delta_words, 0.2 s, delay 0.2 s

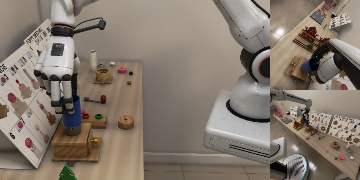R -191 418 743, 1 99 11, -7 11 -99, 52, tips 21 28 176, 34 103 178, 8 102 177, -14 60 79, -31 59 72. Base. Camera 606, 1 45 89, 100 -2 0

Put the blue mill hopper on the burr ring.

R away 2 cw 37 tipleft 1 close 15t501518497i499490498m501493498r500500500l501500500 B500500500
